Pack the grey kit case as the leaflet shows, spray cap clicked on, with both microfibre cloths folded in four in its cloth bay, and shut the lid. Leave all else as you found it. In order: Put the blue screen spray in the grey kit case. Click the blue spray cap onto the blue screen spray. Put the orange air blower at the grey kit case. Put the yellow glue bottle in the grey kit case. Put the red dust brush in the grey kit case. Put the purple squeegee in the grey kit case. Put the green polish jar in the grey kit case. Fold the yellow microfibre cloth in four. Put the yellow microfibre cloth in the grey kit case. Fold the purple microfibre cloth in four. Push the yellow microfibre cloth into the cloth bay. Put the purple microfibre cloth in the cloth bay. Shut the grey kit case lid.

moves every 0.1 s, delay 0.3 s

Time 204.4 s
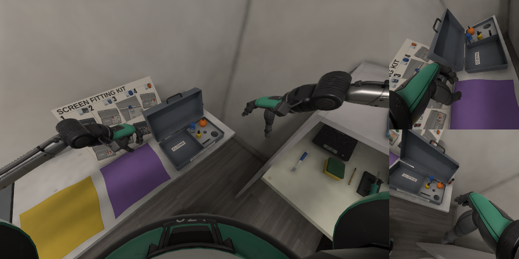C550 R556585337500600500456500590096t515488623i521606624m504606625r487607622l472604602e625514257 L438610328500600500463500407027t516474625i524433625m507432626r490459566l479460559e379562237

B500500554
B500500563
B500500570
B500500576
B500500580
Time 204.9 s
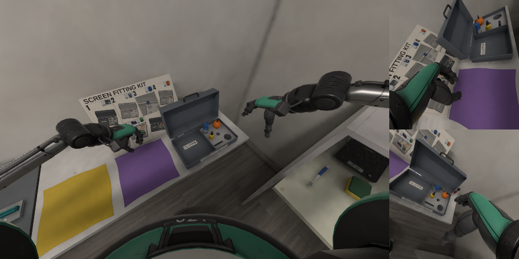C550 R556585337500600500456500590096t515488623i521606624m504606625r487607622l472604602e626514255 L438610328500600500463500407027t516474625i524433625m507432626r490459566l479460559e379562239

B500500584
B500500586
B500500587
B500500586
B500500583
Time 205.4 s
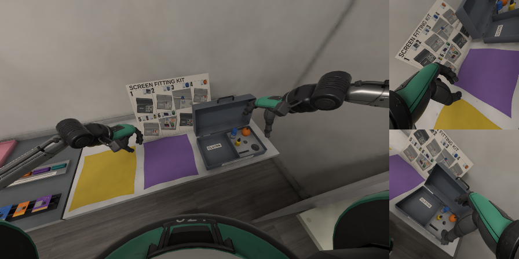C550 R556585337500600499456500590096t515488623i521606624m504606625r487607622l472604602e626514253 L438610328500600500463500407027t516474625i524433625m507432626r490459566l479460559e380562240

B500500580
B500500575
B500499569
B500499561
B500500553
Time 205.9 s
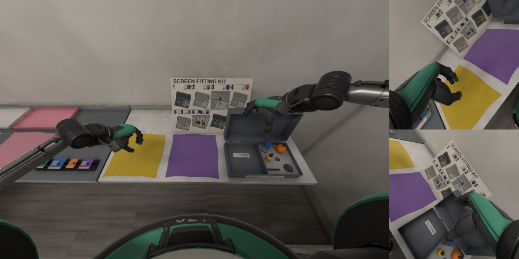C550 R556585337500600499456501590096t515488623i521606624m504606625r487607622l472604602e626514254 L438610328500600500462500407027t516474625i524433625m507432626r490459566l479460559e380562240

B501500543
B501500534
B500500523
B500500512
hold
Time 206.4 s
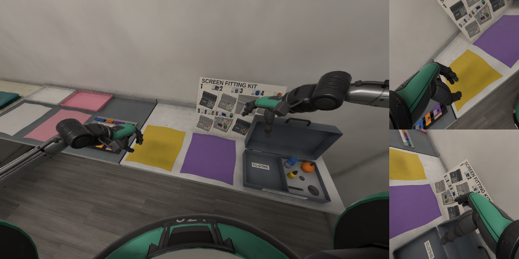C550 R556585337500600499456501590096t515488623i521606624m504606625r487607622l472604602e626514256 L438610328500600500462500407027t516474625i524433625m507432626r490459566l479460559e379562238

hold
hold
hold
hold
hold
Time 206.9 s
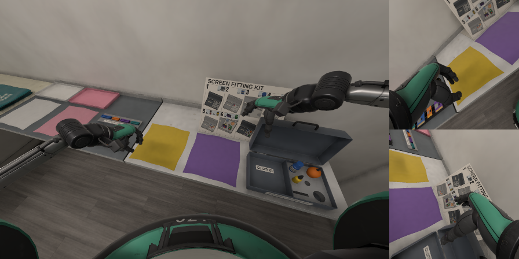C550 R556585337500600499456500590096t515488623i521606624m504606625r487607622l472604602e625514257 L438610328500600500463500407027t516474625i524433625m507432626r490459566l479460559e379562237

Rr500498500
Ri501500500m501500500r500475500l501490505
Ri502500500m502500500r501445484l504460505
Ri502500500r502442458l507438483
Rr502465448l506451456
Rr501490464l503479457
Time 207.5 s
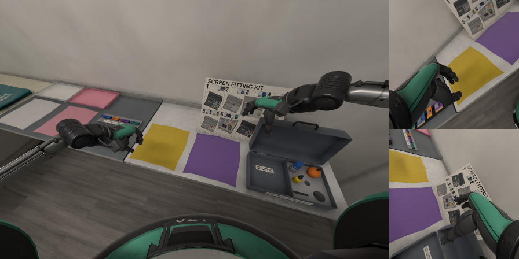C550 R556585337500600500456500590096t515488623i522605624m505606625r487588622l473597606e625514257 L438610328500600500463500407027t516474625i524433625m507432626r490459566l479460559e379562237

Rl500499479
Rl500500495
Rl501500498
R502499501l501500498
R505498502501501499500
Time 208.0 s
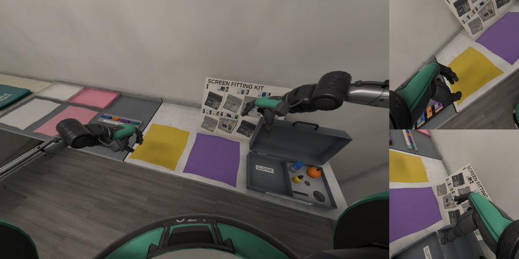C550 R556585337500600500456500590096t515488623i523606624m506606625r490540567l478539564e625514257 L438610328500600500463500407027t516474625i524433625m507432626r490459566l479460559e379562237

R510497504502503499500l500500498e504515493
R515495506502504499500e505525491
R518495508502504499500
R519495508503504499500
R517496507502504499500e502547490
R514498507501504499500e497547496
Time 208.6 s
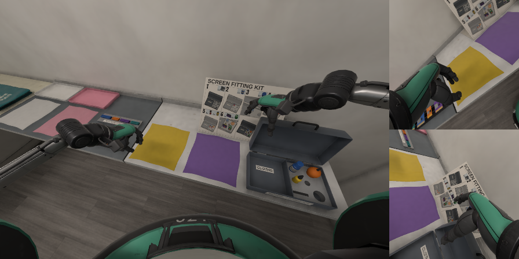C550 R559584338501600501459499591096t515488623i523606624m506606625r490540566l479539561e627520255 L438610328500600500463500407027t516474625i524433625m507432626r490459566l479460559e379562237

R509499507500503499500e493547501
R501499507e487555506
R494500507499499500500e482554512
R488499507499498501500e477551517
R482498506498496501500e473546521
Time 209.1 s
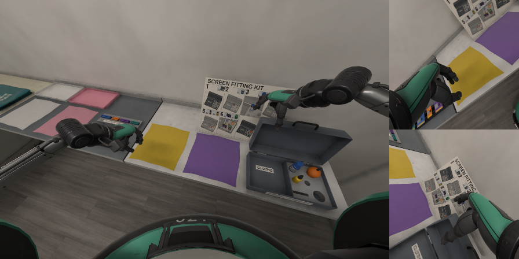C550 R567582342502600504465497594096t515488623i523606624m506606625r490540566l479539560e627543251 L438610328500600500462500407027t516474625i524433625m507432626r490459566l479460559e379562237

R478497505498495501500e471539523
R476494504499494500500e472531524
R476494503499494500500e474524522
R479494502499494500500e477518519
R485494502499495500500e482512514
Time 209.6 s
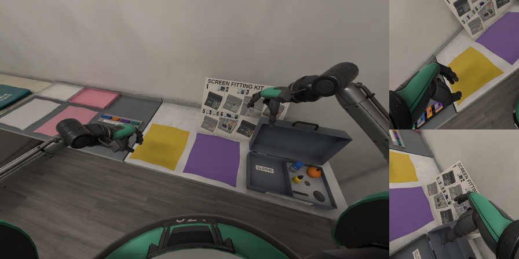C550 R560582345500600501461499592096t515488623i523606624m506606625r490540566l479539560e615568260 L438610328500600500463500407027t516474625i524433625m507432626r490459566l479460559e379562237

R491497500e489507509
R496498500
hold
hold
hold
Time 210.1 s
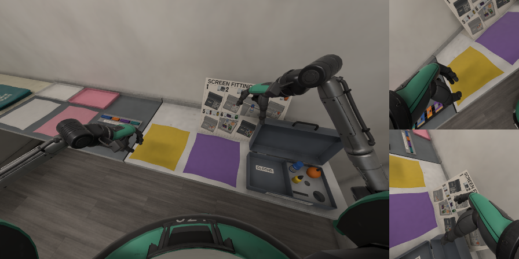C550 R551579346500600500452500588096t515488623i523606624m506606625r490540566l479539560e604576268 L438610328500600500463500407027t516474625i524433625m507432626r490459566l479460559e379562237

R511502492500501500500t500504501i500493501m500496500
R524506484500503500500t500510501i500487501m500490500
R538510474500506500500t500511501i500486501m500488500
R546512467500507500500t500513500i501489500m500488500e511506445
R551513464500507500500t500512500i501489500m500488500e502511440
R552514464500507500500t500512500i500489500m500488500e492514441
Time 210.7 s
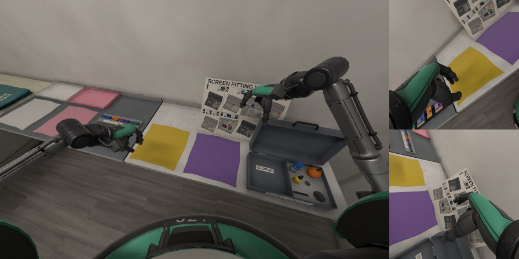C550 R555580343500600500454500589092t515493624i523597626m506601625r490540566l479539560e607576263 L438610328500600500463500407027t516474625i524433625m507432626r490459566l479460559e380562236

R552514464499508500500t500513500i500489500m500488500e485513445
R552514464499508500500t500511500i500489500m500488500e481512450
R552514464499508499500t500510500i500494500m500493500e479509455
R552514463499508499500t500502500i500496500m500495500e478507461
R553513463499508499500t500502500m501497500
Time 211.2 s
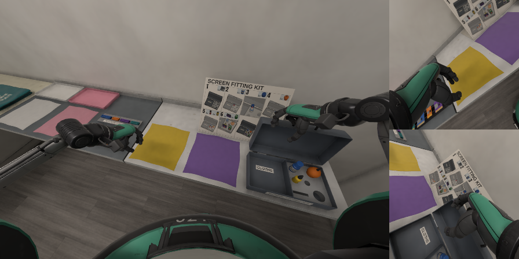C550 R580587326499600501466499594052t515512624i524578626m506581625r490540566l479539560e606582234 L438610328500600500462500407027t516474625i524433625m507432626r490459566l479460559e379562237

R553514464499507500500t500502499i500497499r500500499l500501499
R552515464499507500500t500510498i499495499m500495499r500500497l501500498
R552515464499508500500t500501500i499500500m500499500r501500500l500500499
R552514464499508500500i500502501
R553514466499508500500r500500501l500500501
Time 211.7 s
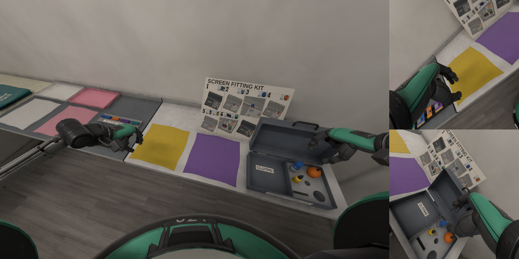C550 R607593308500600501479499598035t515521624i524571625m507572625r490540566l479539560e596585215 L438610328500600500462500407027t516474625i524433625m507432626r490459566l479460559e379562237

R556514475499508499500
R557514489500507499500
R551510514500506499500
R542507537
R530503555500502499500
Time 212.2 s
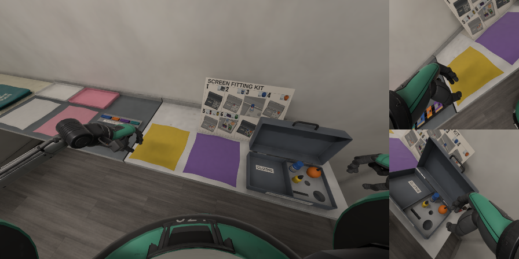C550 R634600292499600501493499600034t515522624i524571626m507571625r490540566l478539560e592584208 L438610328500600500462500407027t516474625i524433625m507432626r490459566l479460559e379562237

R521502562
R516505563500501499500
R515512560
R513528549
R509541537
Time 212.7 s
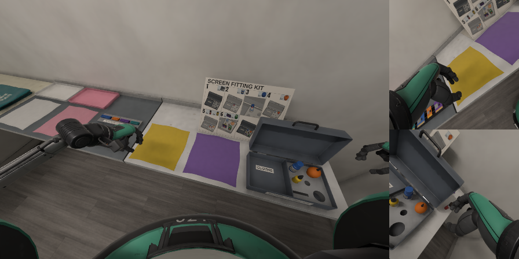C550 R653604309499600500499500600034t515522624i524571626m507571625r490540566l478539560e606579224 L438610328500600500463500407027t516474625i524433625m507432626r490459566l479460559e379562237

R504543523
R501533513
R500519505
R499507502
hold
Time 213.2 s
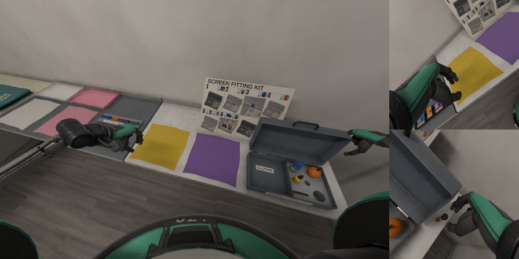C550 R659618331499600500499500600034t515522624i524571626m507571625r490540566l478539560e612576241 L438610328500600500463500407027t516474625i524433625m507432626r490459566l479460559e379562237

hold
hold
hold
hold
hold
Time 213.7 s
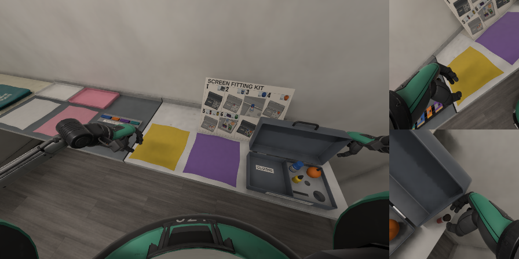C550 R659623332500600501499499600034t515522624i524571626m507571625r490540566l478539560e611577242 L438610328500600500463500407027t516474625i524433625m507432626r490459566l479460559e379562237

hold
R499509500
R499519500
R498524500499500500500
R499521500
R499513500
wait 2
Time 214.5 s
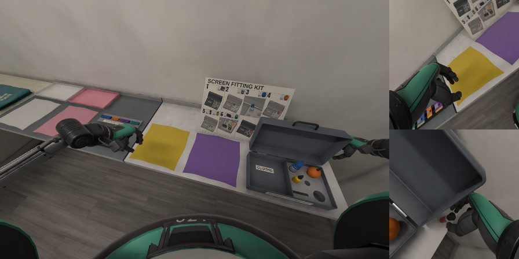C550 R658630332500600500499500600034t515522624i524571626m507571625r490540566l478539560e610578243 L438610328500600500463500407027t516474625i524433625m507432626r490459566l479460559e379562237

Rt500503500i500495499m500497500
Rt500505500i500493499m500495500
Rt500505500i500494500m500495500
Rt500504500i500496500m500495500
Rt500504500i500496500m500495500
Rt500504500i500495500m500495500
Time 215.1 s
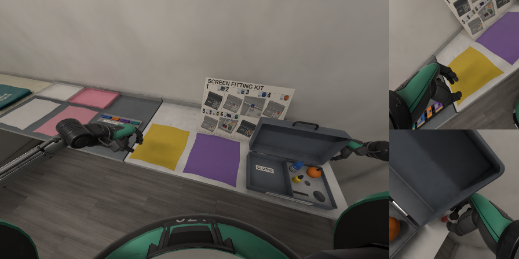C550 R658633332500600500499500600028t515525624i524566625m507568625r490540566l478539560e609579244 L438610328500600500463500407027t516474625i524433625m507432626r490459566l479460559e379562237

Rt500504500i500495500m500495500
Rt500504500i500495500m500495500
Rt500499500i500495500m500499500
Rt500504499i500498499m500498499
Rt501513496i499496498m499495497r500501498l501501498
